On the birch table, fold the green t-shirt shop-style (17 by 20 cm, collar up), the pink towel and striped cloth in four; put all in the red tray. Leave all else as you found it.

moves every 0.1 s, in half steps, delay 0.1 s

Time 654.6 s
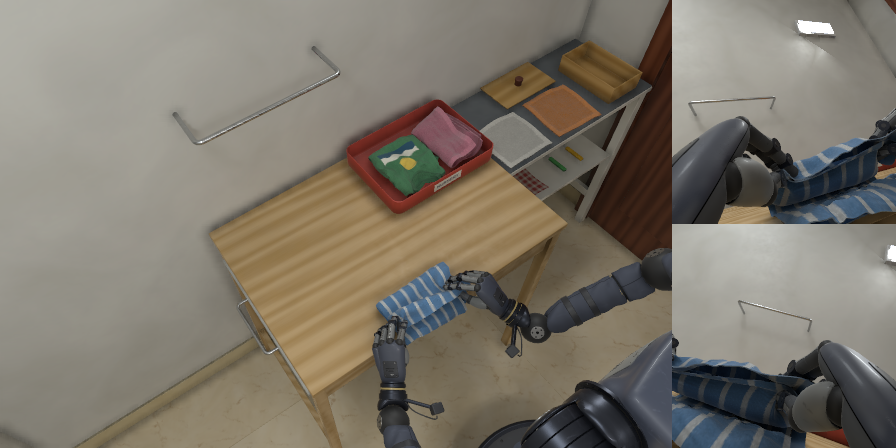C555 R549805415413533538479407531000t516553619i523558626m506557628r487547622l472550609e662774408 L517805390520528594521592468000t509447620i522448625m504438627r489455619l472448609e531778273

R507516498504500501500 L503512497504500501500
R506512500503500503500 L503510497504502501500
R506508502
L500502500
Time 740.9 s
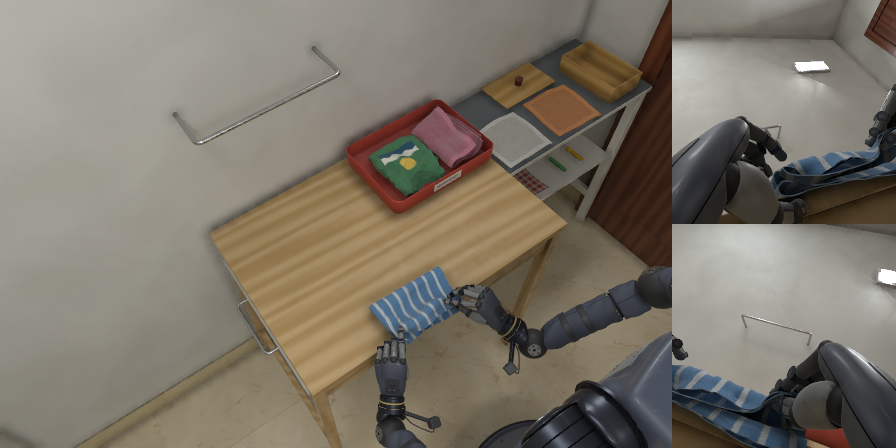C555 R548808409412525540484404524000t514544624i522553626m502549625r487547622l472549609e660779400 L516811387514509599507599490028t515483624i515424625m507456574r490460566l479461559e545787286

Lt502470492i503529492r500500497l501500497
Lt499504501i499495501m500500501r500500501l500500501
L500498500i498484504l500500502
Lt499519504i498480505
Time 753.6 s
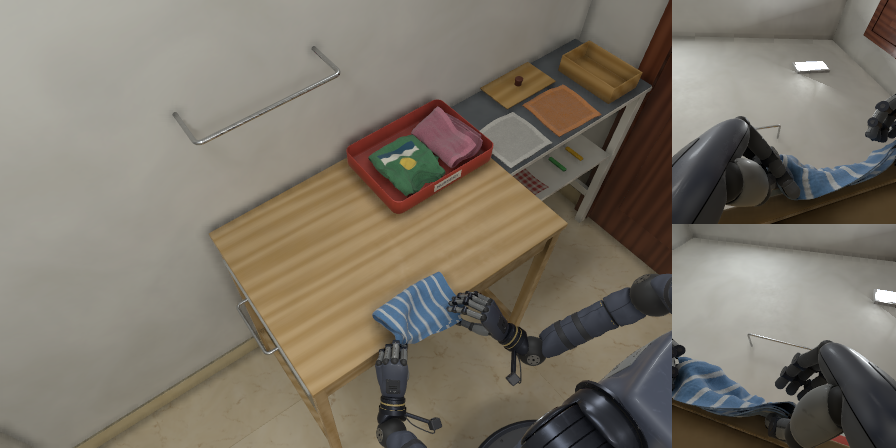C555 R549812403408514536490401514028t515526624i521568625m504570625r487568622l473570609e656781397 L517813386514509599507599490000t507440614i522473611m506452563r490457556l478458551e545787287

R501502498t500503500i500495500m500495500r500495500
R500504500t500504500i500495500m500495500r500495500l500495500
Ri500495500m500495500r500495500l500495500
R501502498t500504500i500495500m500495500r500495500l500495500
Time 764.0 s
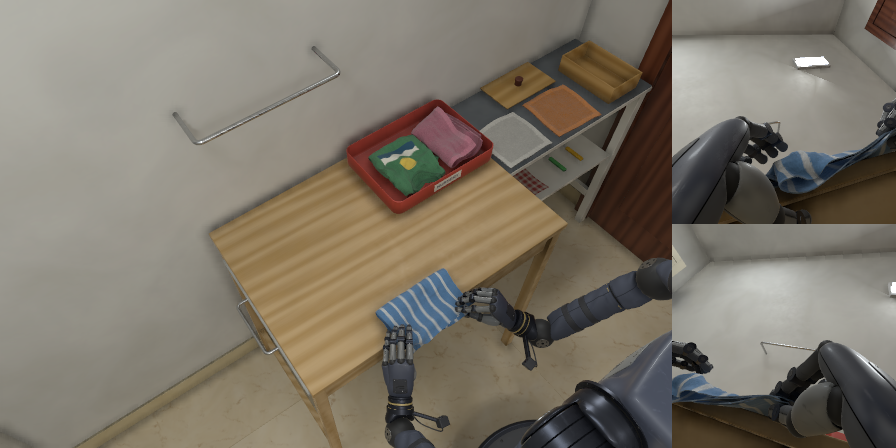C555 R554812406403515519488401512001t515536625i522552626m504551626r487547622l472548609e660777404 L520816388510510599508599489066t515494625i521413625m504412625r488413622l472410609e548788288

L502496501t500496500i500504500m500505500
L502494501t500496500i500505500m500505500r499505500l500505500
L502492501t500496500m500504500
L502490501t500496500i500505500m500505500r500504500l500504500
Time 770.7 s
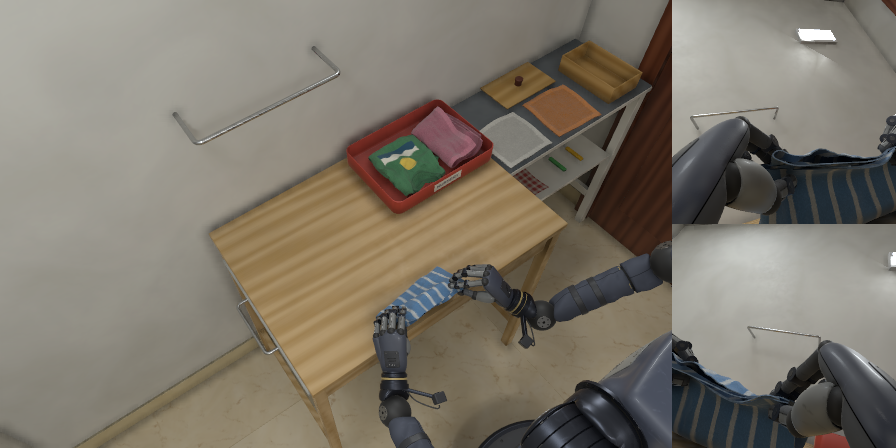C555 R549796414406526523481406528001t515536625i522551626m504551626r487547622l472548609e668771412 L516796394516525595519594472001t516458622i520441625m504442625r488446622l472444609e543784275

R497488503497502497500 L498486506496500499500
R496480507495502497500 L496478507493500496500
R495478511495502497500 L496474507493500496500
R495476511493500496500 L497472510493498496500
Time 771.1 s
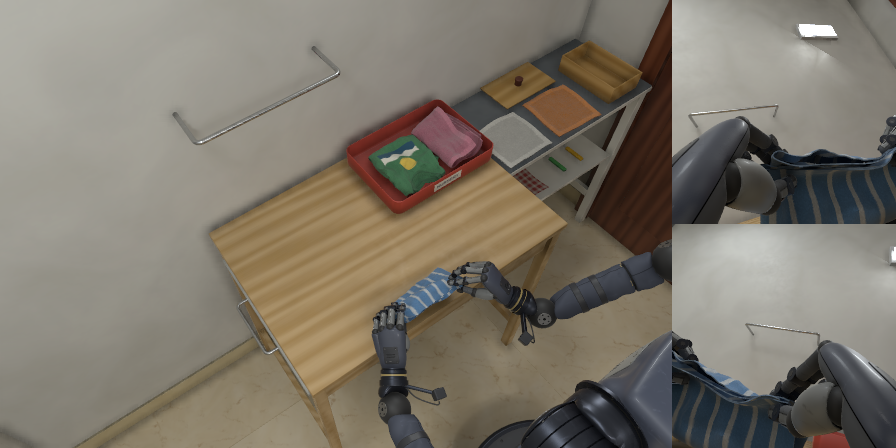C555 R549792415407529524479407531001t515536625i522551626m504551626r487547622l472548609e669770413 L516792396517529594521592468001t516458622i520442625m504442625r488446622l472444609e541782274

R495472511491500496500e506484516 L498468514491498496500
R496468515491502494500 L498466514489498495500
R497466520491502494500 L498462516489498493500
R499464520489500493500 L502460517487498493500
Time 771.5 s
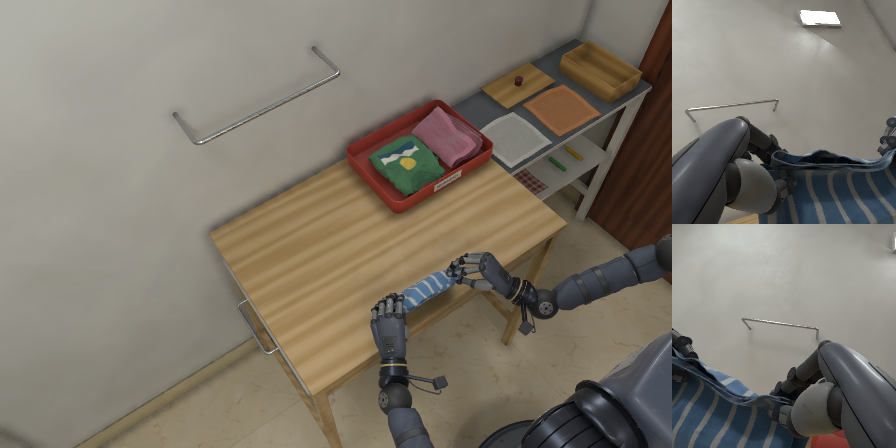C555 R548785419409535522475411538001t515536625i522551626m504551626r487547622l472548609e671767416 L516784399517536592526588461001t516458622i520442625m504442625r488446622l472444609e537780272

R500462523490500491500 L506460518487496493500
R504462526490500491500 L510462517488494491500
R506464524490498489500 L516466519490494491500
R510466525490496489500 L519466522489492493500
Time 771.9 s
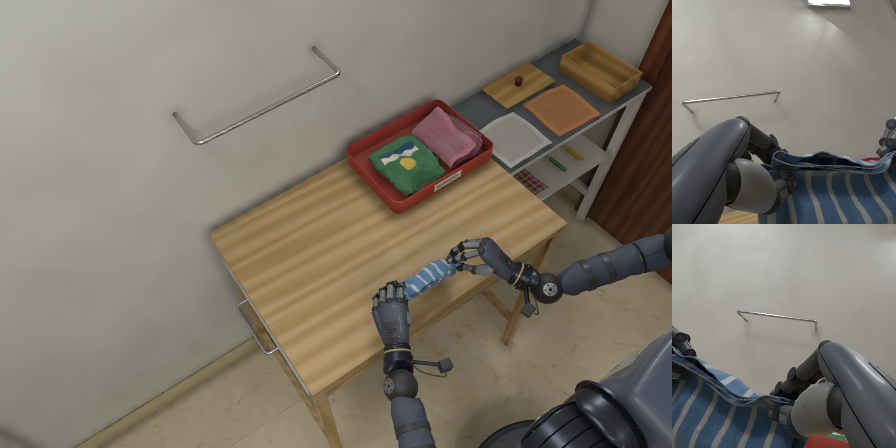C555 R548779423411542519469416544001t515536625i522551626m504551626r487547622l472548609e675762420 L518777403516542589532583455001t516458622i520442625m504442624r488446622l472444609e532777272

R513466530490496489500 L521468524489490493500
R516470533490494489500 L525470523490490491500t502486494
R520470534492490492500 L527472524490488491500
R522474535492490492500e529454524 L527476524491486494500
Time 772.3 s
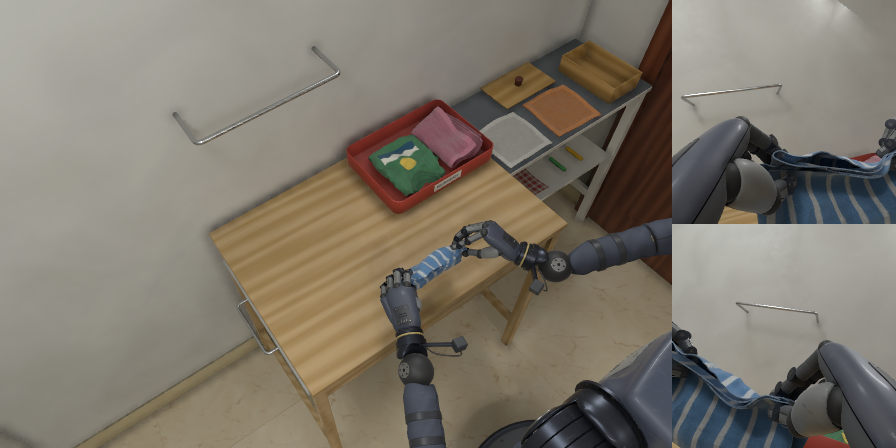C555 R552773430414549511461421548001t515536625i522551626m504551626r487547622l472548609e681754424 L522771407512549587541577451001t516458622i520442625m504442624r488446622l472444609e532779275

R522478535492490492500e527454522 L527480522493486496500
R520482534494490492500e527462515 L528484520493488496500
R519486530495490495500e525472509 L526488517493488496500
R518488525495490495500 L523490516495490497500
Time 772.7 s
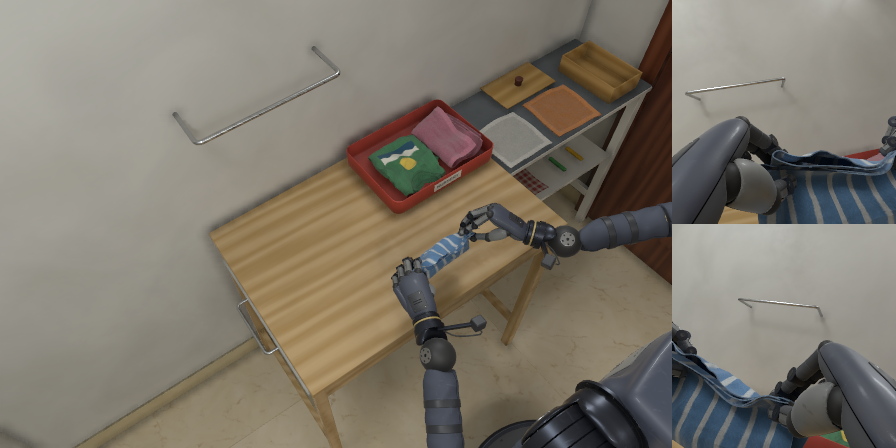C555 R556769436416554502454426548001t515536625i522551626m504551626r487547622l472548609e686746428 L528768412505553585548573451001t515458622i520442625m504442625r488446622l472444609e538783282

R517490523497490495500 L521492514496490499500e526516527
R515492522497492495500 L520494511496492499500
R514494518497494497500 L518496511497492497500
R509494513499496498500 L514496508499494498500
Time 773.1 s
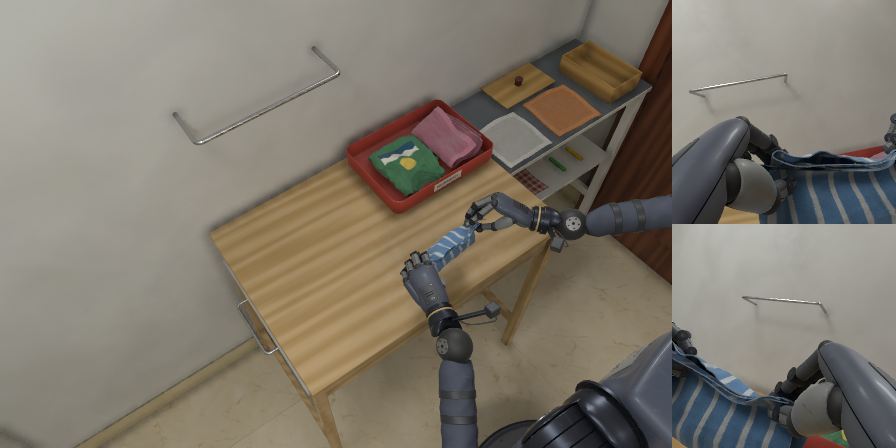C555 R560767441418557495448429547001t515536625i522551626m504551626r487547622l472548609e690744428 L532767415500556583552571452001t515458622i520442625m504442625r488446622l472444609e544786287

R505498505
hold
hold
hold
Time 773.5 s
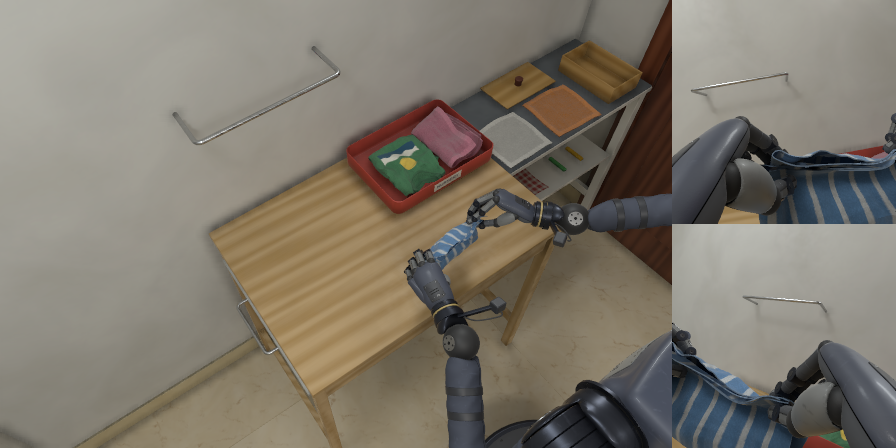C555 R560767441418557495448429547001t515536625i522551626m504551626r487547622l472548609e691744428 L533767415500556583553571453001t515458622i520442625m504442625r488446622l472444609e546787288

B501500500
B507500496
B518500490
B532499482
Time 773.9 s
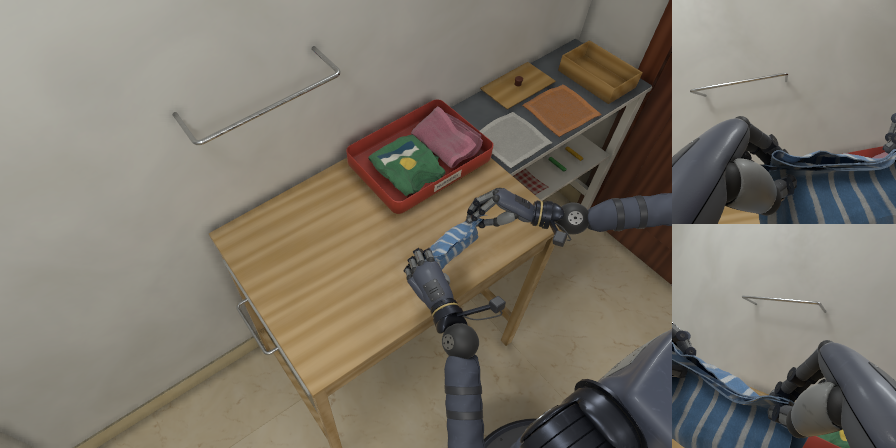C555 R561766444418557496448429547001t515536625i522551626m504551626r487547622l472548609e690744430 L533766418501555583552571453001t515458622i520442625m504442625r488446622l472444609e543787292

R496506509498500499500 B544499475
R497506510 L497504510 B553499470
B559498467
B563498463
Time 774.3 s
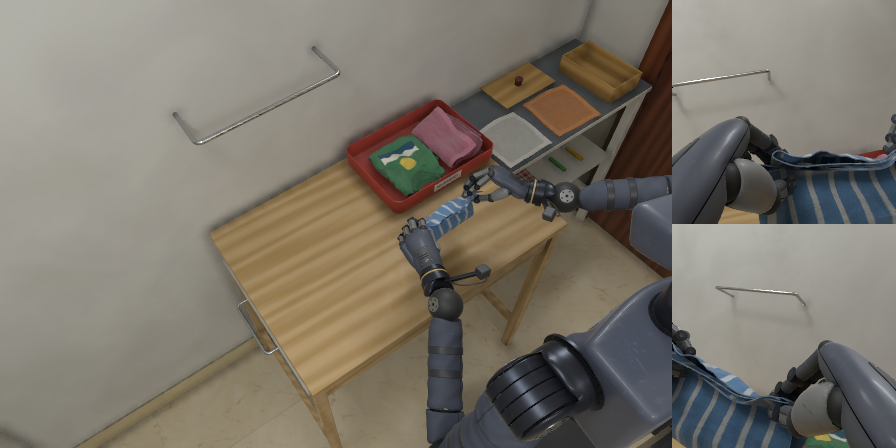C555 R561767468418557503452429552001t515536625i522551626m504551626r487547622l472548609e689744442 L531767445508555583548571448001t515458622i520442625m504442625r488446622l472444609e532787318

B564498464
R502500501 B562498466
B557498468
B548499473
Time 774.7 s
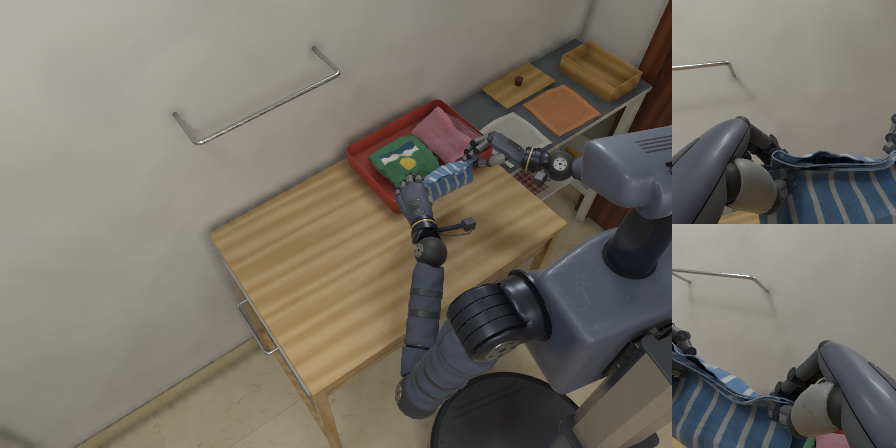C555 R565767501419557512459429557001t515536625i522551626m504551626r487547622l472548609e690744458 L533767481517556581542571443001t515458622i520442625m504442625r488446622l472444609e520787350

B537499480
B525499486
R500496494 L500496492 B512500493
hold
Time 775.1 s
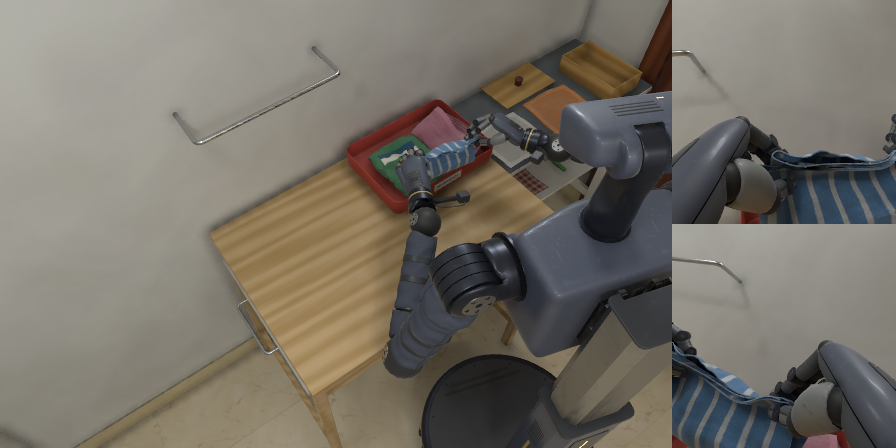C555 R567767511419557515461429559001t515536625i522551626m504551626r487547622l472548609e690744465 L534767492520556580540571441001t515458622i520442625m504442625r488446622l472444609e515787365

hold
R501496496
hold
hold
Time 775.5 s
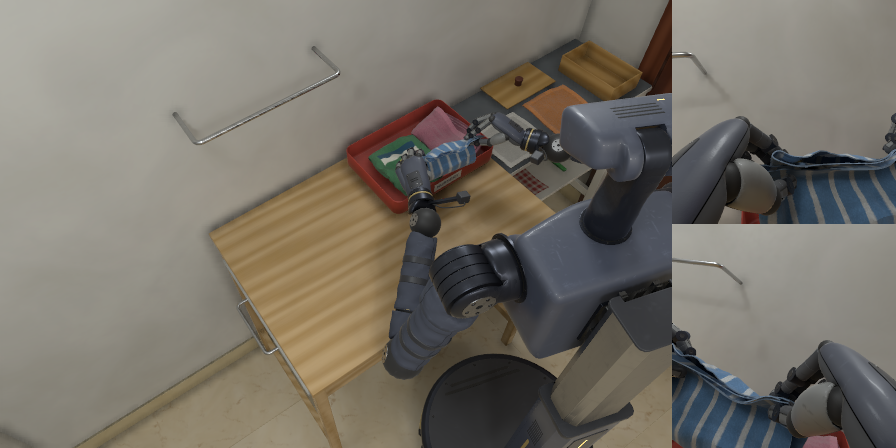C555 R567767510419557515461429559001t515536625i522551626m504551626r487547622l472548609e690744465 L534767490520555581540571442001t515458622i520442625m504442625r488446622l472444609e516787365

hold
hold
R496498507 L496498507
R493500519 L493500519
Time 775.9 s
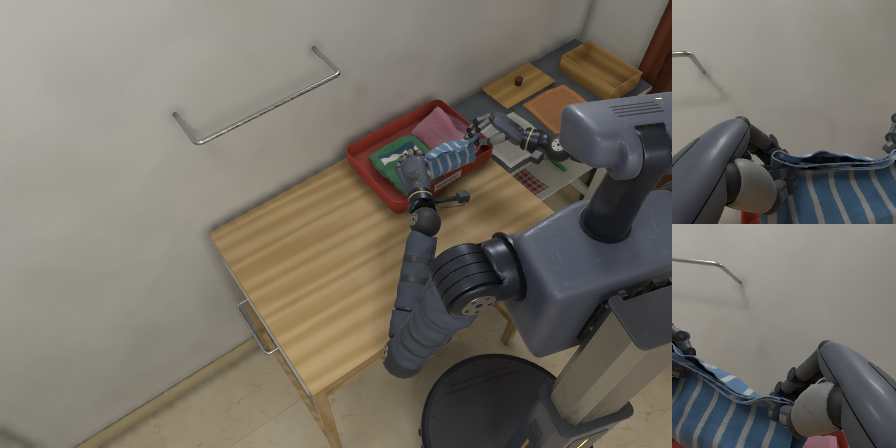C555 R567767511419557515461429558001t515536625i522551626m504551626r487547622l472548609e690744465 L534766492520555581540571442001t515458622i520442625m504442625r488446622l472444609e515787365

R489502526 L489502526
R489502528e482524497 L489502528
R488500530e477532494 L488500530
R485500533e472534495 L485500533
